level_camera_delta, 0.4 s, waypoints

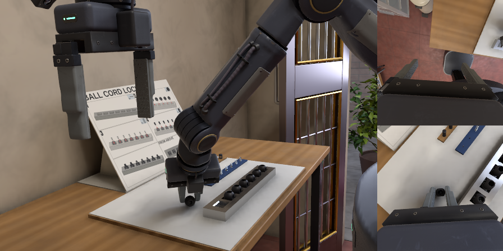R -14 331 802, -10 82 57, 99 0 17, 25. L -87 72 418, 0 100 0, 45 0 89, 110. Camera 369, -1 20 98, 100 5 0

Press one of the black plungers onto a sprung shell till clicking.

R501502500500500500510 L500500500500500500500
